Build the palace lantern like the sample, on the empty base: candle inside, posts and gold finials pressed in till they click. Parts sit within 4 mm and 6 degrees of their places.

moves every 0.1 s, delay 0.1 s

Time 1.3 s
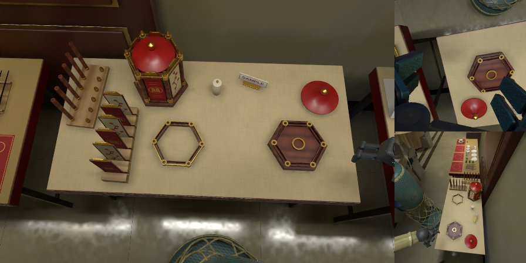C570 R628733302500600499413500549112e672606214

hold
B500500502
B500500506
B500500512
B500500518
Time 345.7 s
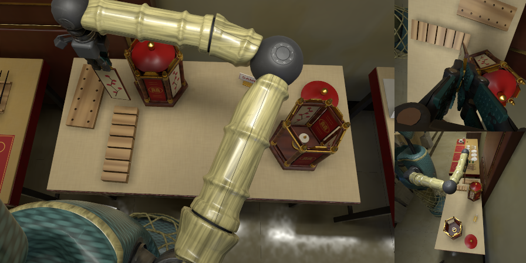C570 R427697372500600500516500599004e542651340

R543458484499508500500
R551469481499509500500e542488470
R556481480499510500500e549496465
R560492479499511499500e551501461
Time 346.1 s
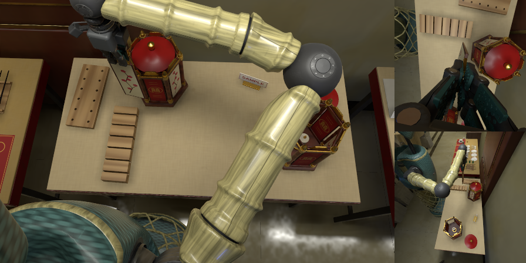C570 R448683364499600500529500596004e561645327

R561498478499511499500e552504457
R560500478500511500500e549506454
R561501478500511500500e548510451
R561501478499511499500e545511449
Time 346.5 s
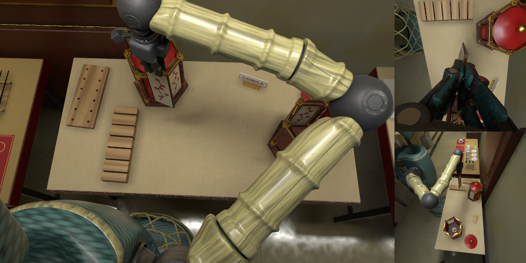C570 R474682355499600501544499590004e583647307

R562501479499512499500e542511446
R561501479499512499500e539512444
R561501480499511499500e535512443
R561501481499511499500e532514442
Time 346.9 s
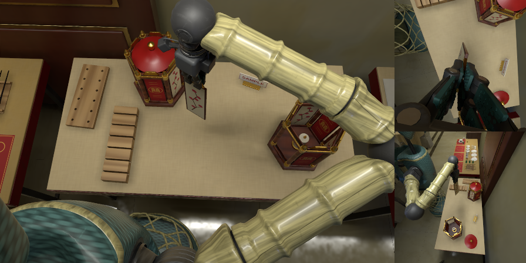C570 R500682345500600500558500581004e599652284

R562501482500511500500e528515440
R563501482500511500500e523516441
R563501483500511499500e519516443
R562500485500511499500e515515446
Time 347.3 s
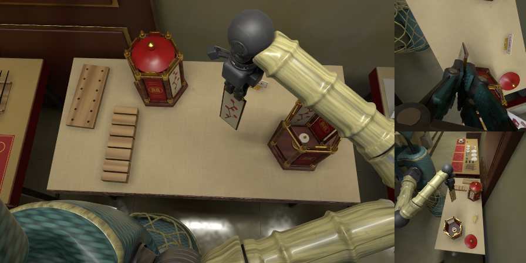C570 R527682338499600501571500571004e610659258

R563500488499512499500e512514449
R563501491499512499500e509514454
R564502493500511499500
R565503495500511499500
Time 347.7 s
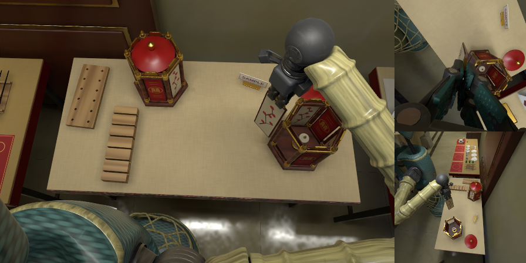C570 R554682334499600500582501558004e614665237

R560506496500510499500
R550510497500509499500
R535514499500506499500
R517517500
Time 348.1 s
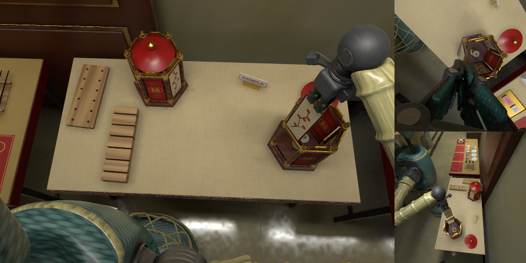C570 R577687332499600500588501547004e615669226

R504514500500501499500
R499507500
hold
hold
